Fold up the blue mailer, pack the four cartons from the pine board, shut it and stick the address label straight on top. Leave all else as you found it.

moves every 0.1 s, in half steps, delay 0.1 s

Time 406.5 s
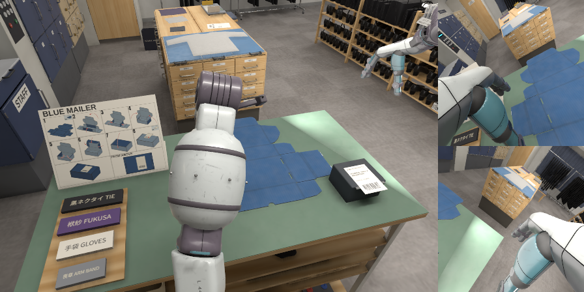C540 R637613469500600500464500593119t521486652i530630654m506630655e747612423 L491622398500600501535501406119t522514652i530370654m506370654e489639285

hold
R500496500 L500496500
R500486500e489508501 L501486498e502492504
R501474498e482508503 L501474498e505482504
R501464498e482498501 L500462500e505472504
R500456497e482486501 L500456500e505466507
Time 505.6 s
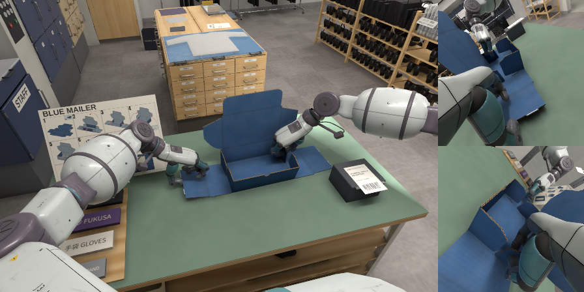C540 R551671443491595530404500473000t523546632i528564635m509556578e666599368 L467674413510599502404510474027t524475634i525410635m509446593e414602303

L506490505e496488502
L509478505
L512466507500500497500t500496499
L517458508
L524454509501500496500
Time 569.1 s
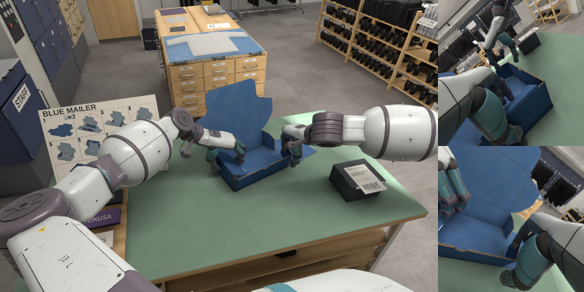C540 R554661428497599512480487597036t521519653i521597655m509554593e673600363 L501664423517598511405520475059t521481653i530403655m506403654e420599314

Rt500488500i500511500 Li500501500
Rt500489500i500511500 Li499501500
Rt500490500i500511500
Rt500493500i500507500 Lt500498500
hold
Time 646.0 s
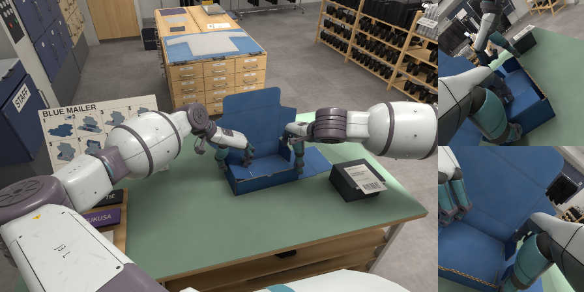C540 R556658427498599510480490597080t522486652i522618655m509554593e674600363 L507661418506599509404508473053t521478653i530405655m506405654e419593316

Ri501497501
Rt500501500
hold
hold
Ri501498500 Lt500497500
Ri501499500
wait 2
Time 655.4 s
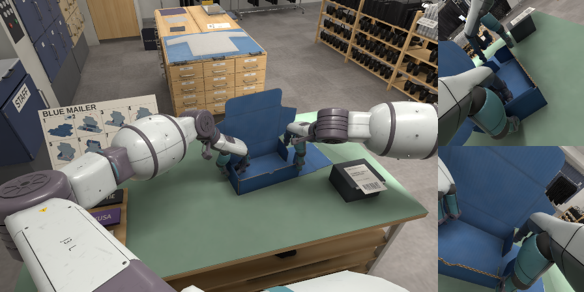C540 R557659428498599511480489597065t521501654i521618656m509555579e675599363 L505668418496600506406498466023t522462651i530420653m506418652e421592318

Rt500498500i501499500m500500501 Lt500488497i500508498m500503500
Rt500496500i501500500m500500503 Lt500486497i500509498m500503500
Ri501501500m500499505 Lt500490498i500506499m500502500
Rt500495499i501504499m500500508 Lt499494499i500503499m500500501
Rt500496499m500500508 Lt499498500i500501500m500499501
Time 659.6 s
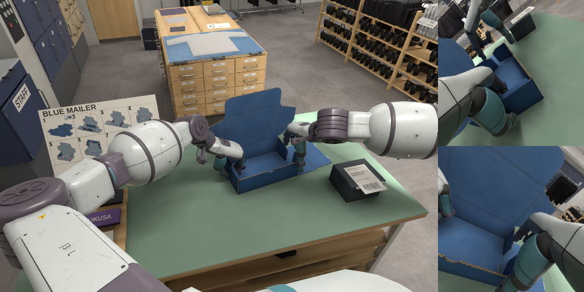C540 R557659428498599510480489597074t521494653i521621655m509555593e675599363 L502672418499600507406501466010t521455650i530425652m506425652e420594316

Ri501500500 L510518490490500525500t500513502i500486502m500487502
L517522488488502531500t500514502i500482502m500483502e529468547
L516522490488500531500t500511502i500482502m500489502
L510526490491500521500t500506501i501480502m500497501
Li502478503
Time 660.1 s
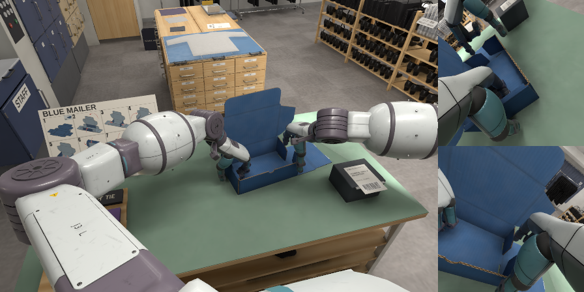C540 R557659428498599510480490597074t521494653i522622654m509555593e675599363 L503673416479598500408480467037t521471653i529418652m506410653e425587324

Lt500501500i502476503m500498502
Li502474503
Ri500498501 Li502473503m500498502
Li503472503
Rt500501500 Li503471503
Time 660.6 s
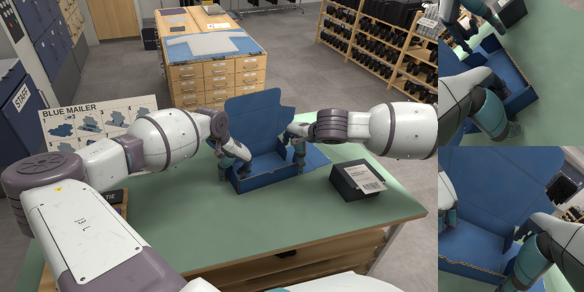C540 R557659428498599510480489597075t521494653i522623654m509555593e675599363 L504672416476597500408477467041t521474653i529415652m506410654e425587325

R499508507t500503501i500496501 L502530494i503470502m500498502
R500508510t500505501i500493501m500499496 Li503469502
R500508510t500506501i500493501 Li503468501m500499501
R500510510t500503501i500496501m500500496 Li503467501
Rt500503500i501495501m500500496 Li502467501
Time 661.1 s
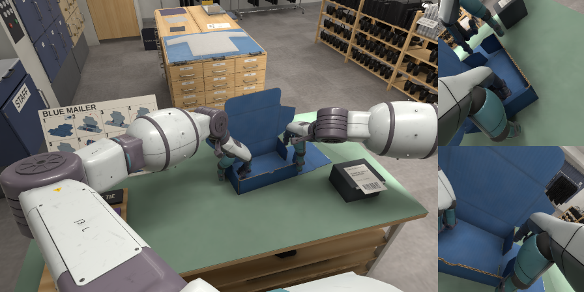C540 R557659429498599510480489597068t521498654i521619655m509554590e675599363 L503672415477597499408478467043t521474653i530412653m505409655e425586324

R499512507497500500500t500501500i501497501m500500496 L503532497499500502500t500498500i501482502m500501500
R500512510t500502500i501496501m500500496 L497520500503498490500t500499500i501486503
R500510510m500500496 L492510504508496478500t500498500i500490502m500504499
Ri501497500m500500496 L490506510509496476500t500495500i500496501m500506499
Rm500500496 L492506517508498481500t501494499i500505499m500504499
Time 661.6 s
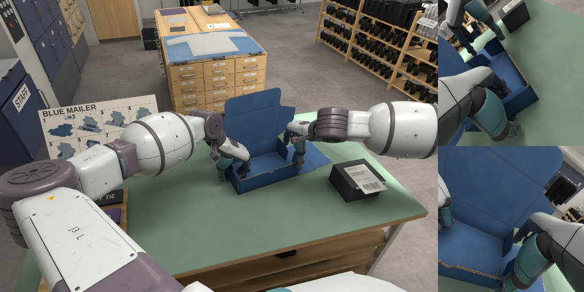C540 R557658430497599511480488597064t522500655i521615656m509554584e675600363 L503672415485599502407487465044t521473653i530408655m505410655e422589320

R500512503m500501497 L493504518507500482500i500508499
Rt500502500m500501498 L496502515505500484500t500495499i500508499m500502499
L497502510505498491500t500495499i500505499m500503499
Ri501498500m500501499 L497502503504498495500t500495499i500504499
Rt500502500 L497502500503500493500t500495499i500504499m500503499e493504489
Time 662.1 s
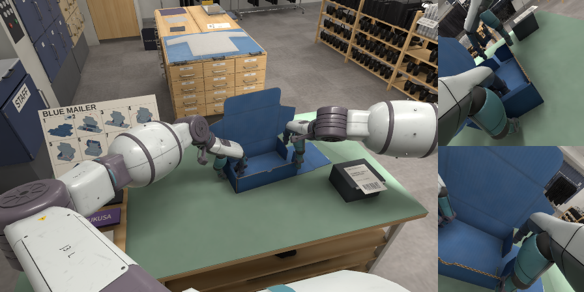C540 R557658430497599511480489597064t522501655i521615656m509555579e675599363 L503672419500600507407503464031t522465652i530414654m506414654e420595315

Ri501497500 L497502500506500487500t500495499i500504499m500503499
Rt499503500 L496504499503500490500t500495499i500505499m500503499
Ri500496501 L496504499501500493500t500495499m500503499
Rt500503500 L497500500505500484500t501495500i500505500m500504500
Ri500495501 L496498499510500475500t501495499i499505499
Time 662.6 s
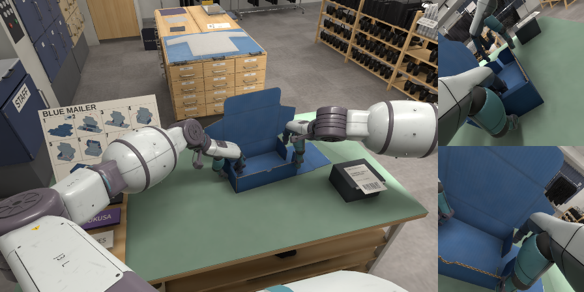C540 R557658430497599511480489597063t521503654i521615655m509556579e675599363 L502672419509599511408512464020t522458651i530419653m506418653e418599311

L495502496508500481500t501493498i499505499m500504500
L499502502t501491497i500506498m501505499
L505504504497500507500t500492498i500506499
L507506503491500521500t500491498i500506499m500504499e509462533
L509506505489500527500t500490497i500506499e512452543
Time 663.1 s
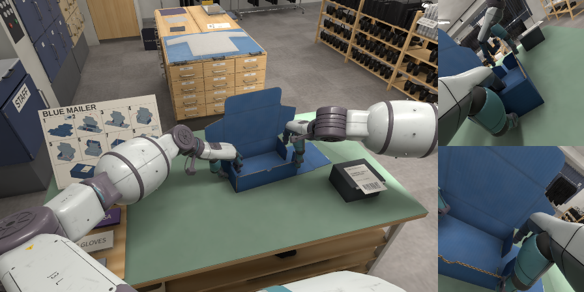C540 R556658430497599511480488597062t521503654i521615656m509556579e675599363 L502672419517597514409521464013t522455651i530423653m506422653e417602308

L507506503490500525500t501488496i500506498m500504499
L506514502493500518500t501486495i500506498m500504499
L503518503t501486495i500506498
L502518501t501485496i500506499
Lt501485496m500503500
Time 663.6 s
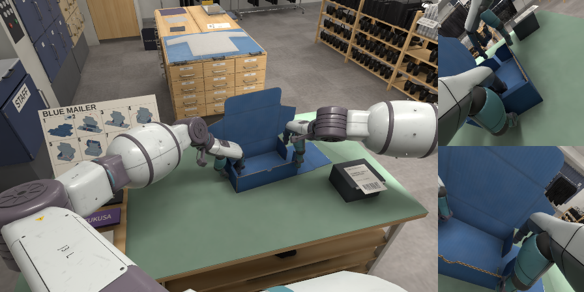C540 R557658430497599511480488597062t521504654i521615656m509556579e675600363 L502673419501600508407504463007t522454650i530427652m506425652e419595315

Lt502485495i500507498m500504499
Lt502484494i500508498m500505499
Lt502483493i500509497
Lt502482493
Lt502481493m501504498
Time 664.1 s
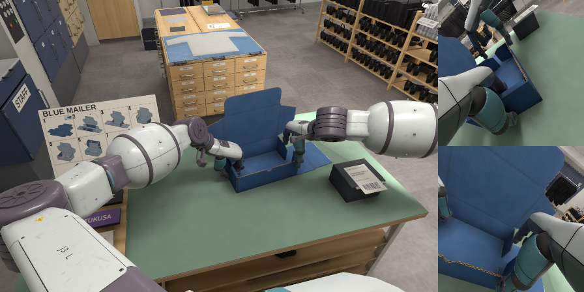C540 R557658430497599511480488597061t521504654i521615655m509556579e675600363 L502673419501600508407504463005t522452650i530428652m506427653e419595315

Lt502481493i499509497
R502510501t500501500
R502500501t500498500i501498500m500499503 Lm500504498
R500486500t500493500i501504500m500498509
R497468497t500489499i500509499m500500510e499478507 Lt502480492i500511496m500506498
R495454491498498499500t500497499i500502499m500500511
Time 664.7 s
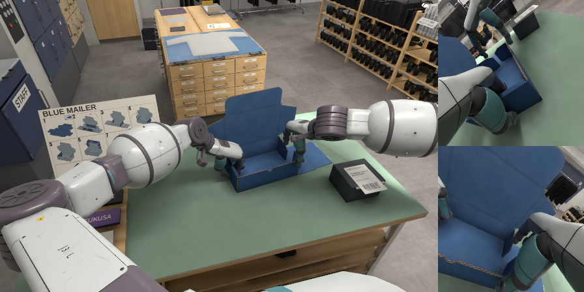C540 R557657430497599510480490597063t521501654i522614656m509555582e675599363 L502673419501600508407504463004t522452650i529428652m506427652e419595315

R486456476504486495500t500505499i500494499
R478472464509474492500t500510500i500490500
R471480459513468490500t500510500i500490500
R467486461513466490500t500510500i500495500
R465490464513466490500t500508500i500496500e499488504
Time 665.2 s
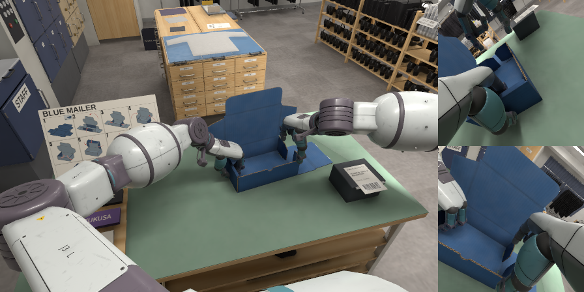C540 R553648423500599516465485592057t521505654i521610655m509555593e676594364 L502673419501600508407504463004t522451650i530428652m506427653e420595315

R464494465513466490500t500502500i500496500e495488506
R460498467515466491500t500502500e492492507
R458504469513466493500t500505500i500494500m500499499
R456506472512466492500t500499500i500500499m500499500
R455508474513466490500t500499500i500499500
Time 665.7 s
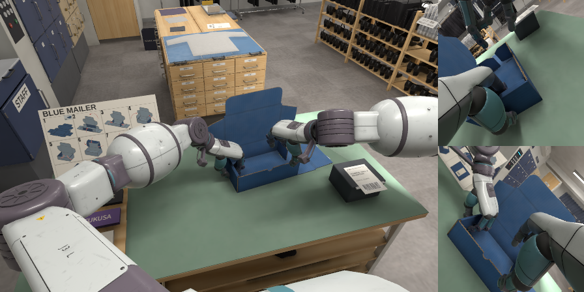C540 R543646414502595530437478574046t521512654i522603655m509555593e674592366 L502673419501600508407504463004t522451650i530428652m506427653e420594315

R454510478513466490500t500499500i500502500
R454512478512466492500e479494514
R454512478512466492500
R454514478515466491500
R454518481515466491500
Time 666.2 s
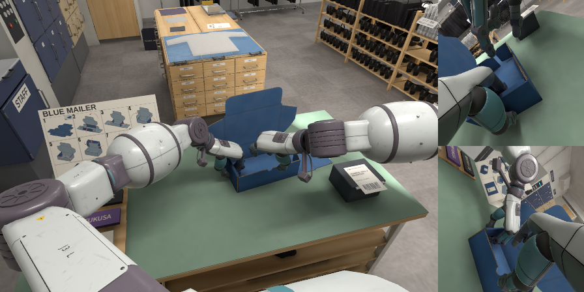C540 R530647408500591542415478548046t521512654i522603655m509554593e668592369 L502673419501600508407504463004t522451650i530428652m506427653e420595315

R454524484512468492500
R459536484507478495500e470508512
R466546485e468522508
R481546492500498500500 L500518500
R494538498 L498522499
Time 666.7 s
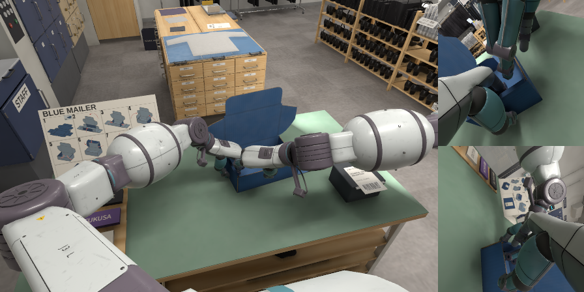C540 R519655403495587550406480527046t521512654i522603655m509554593e661594372 L502673419501600508407504463004t522451650i530428652m506427653e420595315

R503532503 L498524499
R508540506i501499500 L497526500t502485495i500508498m500505498
R508544509 L497522500t501495498i500503499m500502499
R508548509i502494501 L497518500t500501500i500500499m501500500
R507548511i503490502 L499512502i500501499m500501499
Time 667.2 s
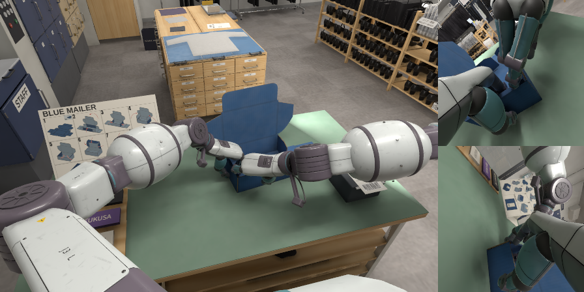C540 R518660402492585551406476525050t521512654i519611653m509554593e661600370 L502673419501600509407504463005t522451650i530427653m506426653e420595315

R508546512i503485502 L499506502m500501500
R510540513i504479503 Lt500507503i500494502m499497501
R507516511i502480501 Lt500503502i500498501m500499501
Ri501487500 Lt500497500i500503500m500501500
Lt500504501i500502501m500500501
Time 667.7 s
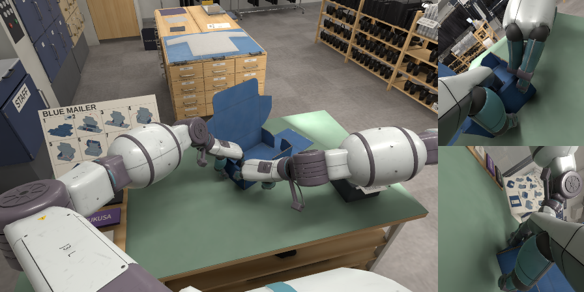C540 R519666403493586550406478525045t521513654i523601655m509554593e661602369 L502673420501600508407504463015t521457652i530421654m506424654e420595315

Ri500495499 Li500503500
Ri500497499 L497504500i499503500m500498501
Ri499499499 Li499504500
Ri499500500 Li499504499
R503500500i499501500 Li500505499
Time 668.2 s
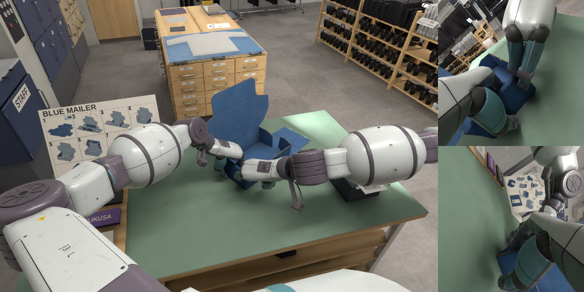C540 R519666403495587550406479526042t522513654i523597655m509554593e661601370 L502673419501600508407504463018t521460653i530421655m506423655e420595315

R501490493i499502500
R499476486i499502500
R499458479i499502500e502476507 Li500504499
R502448476i499503500e504468508
R502444476e504468508
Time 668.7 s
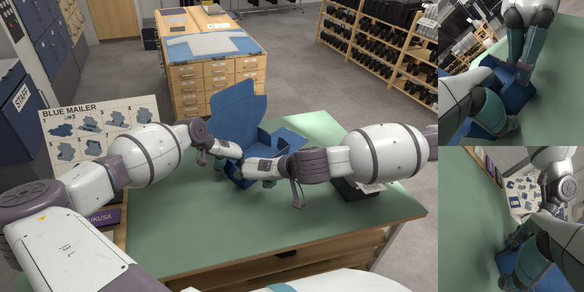C540 R520661400495587550406479526044t522513654i522600655m509554593e661599370 L502673419501600508407504463017t521461653i530425655m506423655e420595315

R507446482i500502500 Li500500499
R532450511496498502500
R558456542493496505500 Li500499500
R575464563492498507500e579442472
R574470570489498507500 Li500499501
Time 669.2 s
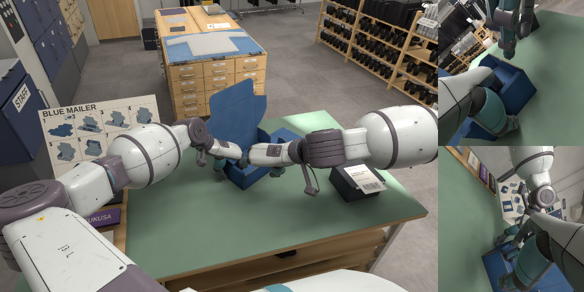C540 R526647400493587548406478525045t522513654i521603655m509554593e669590369 L502673419501600508407504463017t521461653i530425654m506423655e420595315

R569476577489496507500
R563482582492496507500
R559488586492496507500 Li500498501
R555496588491496505500e519448492
R552498591491498505500e507442501 Li501498500
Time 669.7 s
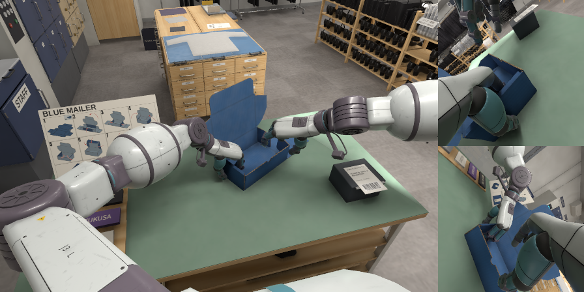C540 R543642420486590541406475524045t522513654i521603655m509554593e684576363 L502673419501600508407503463017t521461653i530425654m506423655e420595315

R548502590492498507500e498440506 Li501497500
R541504580492498507500
R535504572493498505500e487466510
R531506569495498503500e495516503
R533514573493498505500e497560500 Li500498501
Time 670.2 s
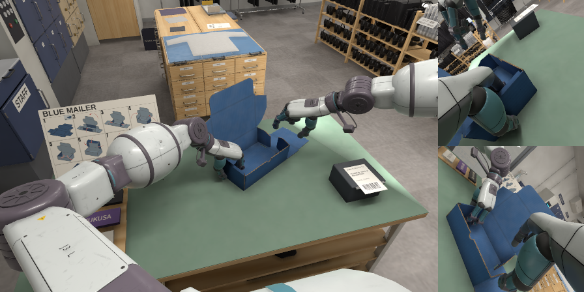C540 R555642442481592535407471523045t522513654i521603655m509554593e683563364 L502673419501600508407503463018t521461653i530423654m506423655e420595315

R537520581492498507500
R536524589492496507500
R534526589495496506500
R520520558 Li499498501
R508508522499500502500
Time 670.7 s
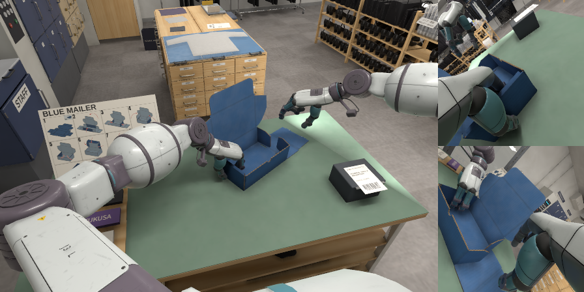C540 R564646463475593527408468523045t522513654i521603655m509554593e679581365 L502673419500600508407503463018t521461653i530423654m506423655e420595315

hold
hold
hold
hold
R499502502 Li501499500
